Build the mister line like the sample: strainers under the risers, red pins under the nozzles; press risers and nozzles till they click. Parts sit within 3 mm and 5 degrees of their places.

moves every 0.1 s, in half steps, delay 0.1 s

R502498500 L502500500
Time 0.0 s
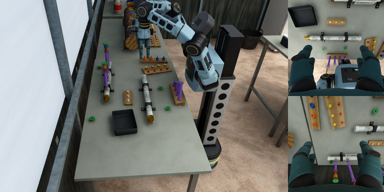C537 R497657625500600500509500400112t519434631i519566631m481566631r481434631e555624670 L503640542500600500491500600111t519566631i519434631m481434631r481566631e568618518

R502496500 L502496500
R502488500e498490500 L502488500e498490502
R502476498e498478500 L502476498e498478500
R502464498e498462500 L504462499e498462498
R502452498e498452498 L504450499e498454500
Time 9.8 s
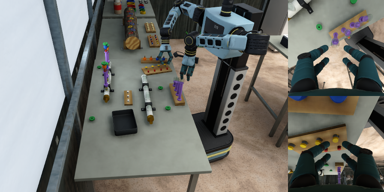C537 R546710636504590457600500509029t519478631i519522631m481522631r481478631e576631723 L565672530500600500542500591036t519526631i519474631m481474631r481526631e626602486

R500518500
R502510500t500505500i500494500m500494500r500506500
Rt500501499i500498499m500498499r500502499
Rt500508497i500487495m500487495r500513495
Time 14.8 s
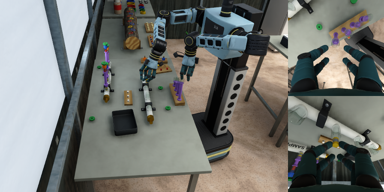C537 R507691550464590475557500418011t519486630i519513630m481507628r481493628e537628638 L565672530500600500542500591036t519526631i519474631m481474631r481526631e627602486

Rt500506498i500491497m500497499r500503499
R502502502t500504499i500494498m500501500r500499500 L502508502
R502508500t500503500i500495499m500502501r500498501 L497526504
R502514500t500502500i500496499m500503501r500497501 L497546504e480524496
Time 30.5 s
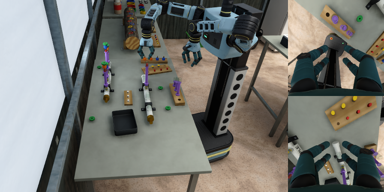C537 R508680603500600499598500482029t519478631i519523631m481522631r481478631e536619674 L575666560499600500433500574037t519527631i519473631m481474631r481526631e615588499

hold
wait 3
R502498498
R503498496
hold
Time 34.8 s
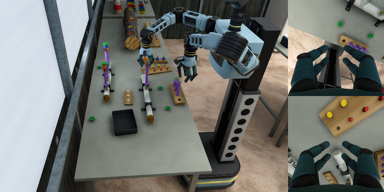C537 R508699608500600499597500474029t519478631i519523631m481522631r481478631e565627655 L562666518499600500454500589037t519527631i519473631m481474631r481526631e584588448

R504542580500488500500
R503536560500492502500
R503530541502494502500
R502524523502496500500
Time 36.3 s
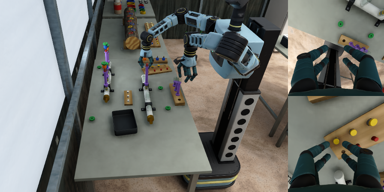C537 R509710623500600500598500482029t519478631i519523631m481522631r481478631e571630661 L562666518500600500454500589037t519527631i519473631m481474631r481526631e584588449

R502524498t500504500i500495500m500495500r500505500
R504518501
Rt500504500i500495500
R502504498t500504500i500495500m500495500r500505500
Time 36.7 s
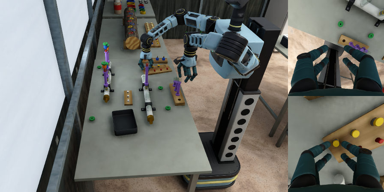C537 R509715623500600500598500482023t519480631i519520631m481519631r481481631e570632660 L561666518500600500454500589037t519527631i519473631m481474631r481526631e584588449

Rt500504500i500496500
Rt500503499i500493498m500494498r500506498
R502496498t500512495i500480491m500481492r500519492
R502488498t500503499i500495498m500495498r500505498
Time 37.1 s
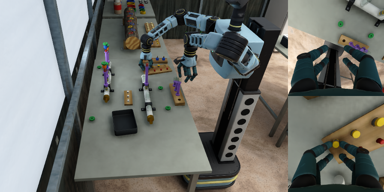C537 R509715623500600500598500482014t519485631i519515631m481514631r481486631e570632660 L562666518499600500454500589037t519527631i519473631m481474631r481526631e584588449

R502476498t500508498i500488496m500491497r500509497
R506470491500498500500t500513495i500480491m500487494r500513494
R514466478500494500500i500480491m500487494r500513494
R524456458500490500500t500511496i500483493m500491496r500509496
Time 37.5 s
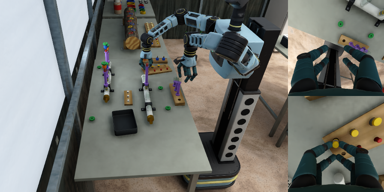C537 R509712623500600500598500483011t519486630i519513630m481506628r481494628e571631661 L561666518500600500454500589037t519527631i519473631m481474631r481526631e584588449

R533444439500486500500t500508498i500487495m500494498r500506498
R540430422500484500500t500506498i500489496m500497499r500503499
R547422409500480500500t500505499i500491497m500499500r500501500
R548416403500478500500t500504499i500494498m500501500r500499500e479470482
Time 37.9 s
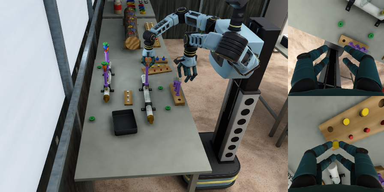C537 R514704614500600500599500490011t519486631i519513631m481506628r481494628e571629661 L561666518500600500454500589037t519527631i519473631m481474631r481526631e584588449

R547414399500478498500t500503499i500495498m500502501r500498501e474466477
R543414398500478498500t500502499i500496499m500503501r500497501e465462467
R541416396500478498500i500497499m500503501r500497501
R538416393500478498500t500501499m500503501r500497501
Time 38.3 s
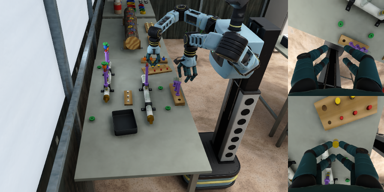C537 R521690598499600500600501502012t519485631i519514631m481508629r481492629e568623658 L562666518500600500454500589037t519527631i519473631m481474631r481526631e584589449

R536418391498478498500t500501500i500498499m500503501r500497501
R530422390498478498500t500502500i500497499m500501501r500498501
R524424387498478500500t500504499i500494498m500498499r500502499
R517430381498478500500m500497499r500503499
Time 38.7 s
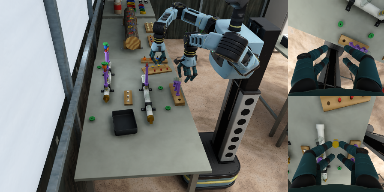C537 R527676580500600500599500515013t519485631i519514631m481511630r481489630e560617649 L561666518500600500454500589037t519527631i519473631m481474631r481526631e584589449

R510438378498478500500i500495498m500498499r500502499
R498450374498478500500t500503499i500496499m500501500
R487464372500478500500t500502500r500499501
R474484371500478500500i500497499m500502501r500498501
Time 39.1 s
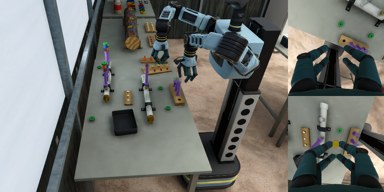C537 R528665559500600500596500528012t519485631i519514631m481509629r481491629e552612632 L562666518499600500454500589037t519527631i519473631m481474631r481526631e584589449

R464506374498478500500
R456536382498478502500t500502499i500498499
R452560396498478502500m500501500r500498500
R454582415497478504500
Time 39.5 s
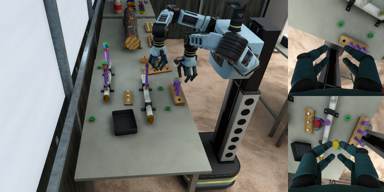C537 R523665538501600501592498540013t519485631i519514631m481511630r481489630e547613610 L562666518499600500454500589037t519527631i519473631m481474631r481526631e584589449

R461594434497480504500
R469596456497482504500t500501500
R478588474497484504500t500502500i500496499m500499500r500501500
R488576488498488502500t500503499i500495498r500502499
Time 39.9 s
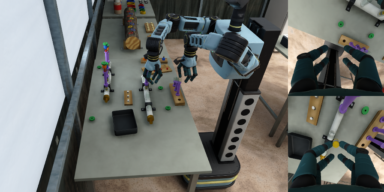C537 R516679524501600500586499551013t519485631i519515631m481512630r481488630e546621595 L561666518499600500454500589037t519527631i519473631m481474631r481526631e584589449

R493562495500490502500i500495499r500502500
R498546500500492502500t500502499i500496499r500501500
R500530502i500497499
R502516502i500497499m500501500r500499500
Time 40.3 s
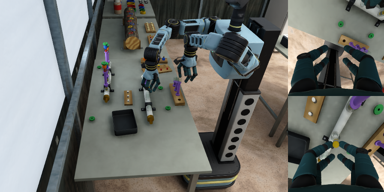C537 R514691522501600500583499556013t519486631i519514631m481511630r481489630e547626591 L562666518499600500454500589037t519527631i519473631m481474631r481526631e584589448

hold
R502502502
Rt500501500r500499501
hold
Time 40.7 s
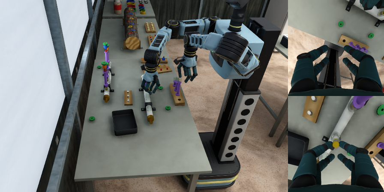C537 R514693522500600500582500557013t519485631i519514631m481512630r481489630e547628591 L562666518499600500454500589037t519527631i519473631m481474631r481526631e584589448

hold
Ri500498499
hold
hold
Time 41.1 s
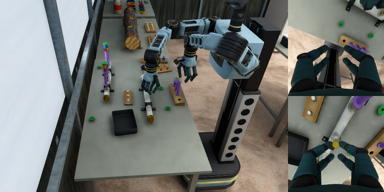C537 R514693522500600500582500557013t519485631i519514631m481512630r481488631e547628591 L562666518499600500454500589037t519527631i519473631m481474631r481526631e584589448

R502498502
hold
R501498504
hold
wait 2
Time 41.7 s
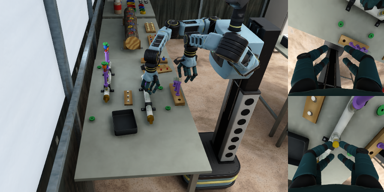C537 R514693523500600500582500557013t519485631i519514631m481512630r481488631e546627591 L562666518499600500454500589037t519527631i519473631m481474631r481526631e584589448

R501504504i500498500
R501510506
R501518506
R501520504
R502518502
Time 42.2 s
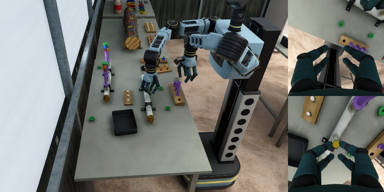C537 R514695523500600500582500557013t519485631i519515632m481512630r481488631e546628592 L562666518499600500454500589037t519527631i519473631m481474631r481526631e584589448

R502512502
R502508502t500501500i500499500
Rt500499500i500501500m500501500r500499500
Rt500496500i500503500m500504500r500496500
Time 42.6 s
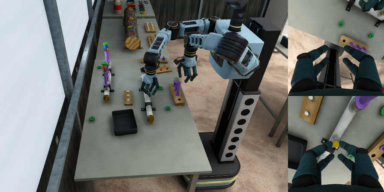C537 R514697523500600500582500557014t519485631i519515632m481512630r481488631e546630592 L562666518499600500454500589037t519527631i519473631m481474631r481526631e584589448

R504498503t500494500i500506500m500506500r500494500
R504484503t500493500i500508500m500508501r500491500
R503464505498498500500t500496500i500506499m500507501
R506434509i500503499
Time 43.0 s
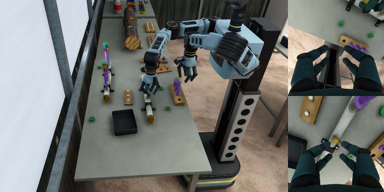C537 R514695523500600500582500557028t519478631i519522632m481519631r481480631e546629592 L561666518500600500454500589037t519527631i519473631m481474631r481526631e584589448

R511410516496496497500t500496499i500504499m500507500r500494500
R517390529496494497500t500496500i500504500r500495500e496444542
R522380545496494497500e498436555
R529380562497494495500
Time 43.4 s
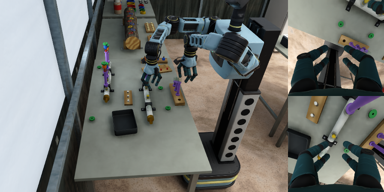C537 R516681526501600498581500559035t519474631i519525631m481525631r481475631e546623597 L561666518500600500454500589037t519527631i519473631m481474631r481526631e584589448

R535386575495494495500
R539400590495494495500
R542416605497494495500
R542436617497494495500 L503498509500498500500
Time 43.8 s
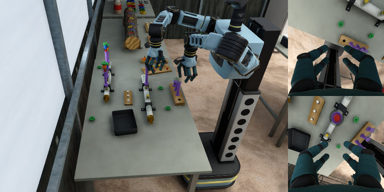C537 R521663539502600495579501562036t519474631i519526631m481526631r481474631e546613611 L562666518500600500454500589037t519527631i519473631m481474631r481526631e584589448

R542454626497494493500 L501498516500496500500
R541474633497494493500 L501500529500492500500
R538490637497492493500 L500502543500488500500
R534508638 L502506557500484500500
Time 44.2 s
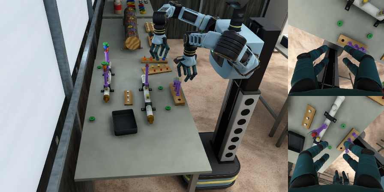C537 R528655560505600492577501564037t519474631i519526631m481526631r481474631e552611632 L561666521500600500451500587037t519527631i519473631m481474631r481526631e583588450

R532522638497494495500 L502512569500480500500
R528536635497494495500 L505520576500478500500
R527544633497494493500 L506526582500478500500
R526552629499494494500 L505530584500480500500e465492595
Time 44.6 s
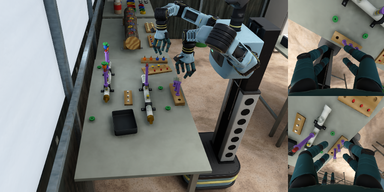C537 R532659582507599490574502567037t519474631i519526631m481526631r481474631e563616652 L561668532500600500442500581037t519527631i519473631m481474631r481526631e577585461

R526558627499494494500 L505530586502480500500
R524562624499494496500 L505530586502482500500
R525564622497494495500 L505530586502482502500
R523566620497494495500 L503528586502484502500
